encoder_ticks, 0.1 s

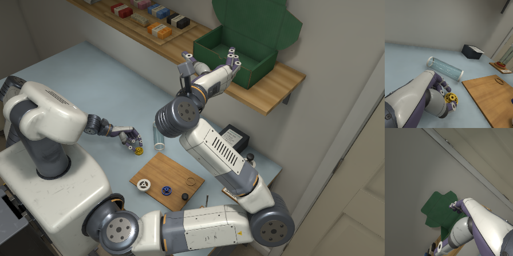R joints 100 45 -34 128 -126 93 -37, 453 -139 715, 63 78 0, 78 -63 -2, 96, tips 15 -12 123, 21 106 124, 4 106 125, -13 107 122, -28 104 102. L joints 55 72 -103 103 48 12 78, 460 236 31, 0 -78 -63, -100 0 0, 14, tips 15 -26 124, 15 -67 125, 6 -44 74, -10 -40 66, -22 -39 60. Torso joints 793. Camera -70 -534 1160, 52 43 -74, 67 -74 3
3190,2565,1656,3507,614,3105,1625,96,15,-12,123,21,106,124,4,106,125,-13,107,122,-28,104,102,2673,2867,876,3218,2593,2181,2933,14,15,-26,124,15,-67,125,6,-44,74,-10,-40,66,-22,-39,60,793

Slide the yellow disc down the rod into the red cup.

3188,2566,1656,3507,613,3104,1625,96,15,-12,123,21,106,124,4,106,125,-13,107,122,-28,104,102,2664,2853,876,3209,2643,2184,2879,14,14,-26,124,15,-67,125,6,-43,74,-10,-40,66,-21,-39,60,793
